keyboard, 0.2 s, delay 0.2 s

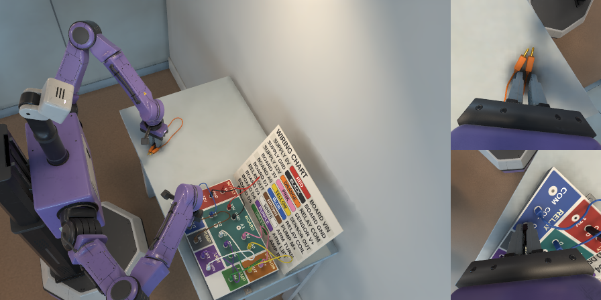R -37 1390 572, -1 100 1, 33 -1 94, 10. L -184 1438 934, 0 100 0, -90 0 44, 15. Base. Camera 1454, 5 84 53, 100 -6 0

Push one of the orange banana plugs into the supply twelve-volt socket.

R> x10 L> a2 w1 x15
